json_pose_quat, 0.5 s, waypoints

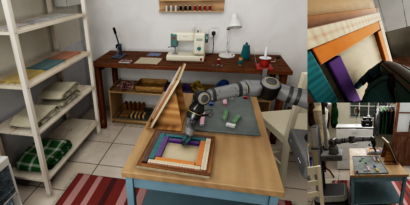R 651 91 30, 39 -28 -87, 5 96 -29, 17, tips 13 19 104, 13 60 105, 6 37 58. Base. Camera 539 1178 702, 21 -89 -40, -98 -21 -3
{"arm": {"position": [0.651, 0.091, 0.030], "rotation": [0.202, -0.005, 0.968, -0.148], "gripper": 0.017, "thumb": [0.013, 0.019, 0.104], "index": [0.013, 0.060, 0.105], "middle": [0.006, 0.037, 0.058]}, "base": [0.000, 0.000, 0.000]}

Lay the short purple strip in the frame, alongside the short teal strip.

{"arm": {"position": [0.649, 0.076, 0.033], "middle": [0.006, 0.037, 0.062]}}
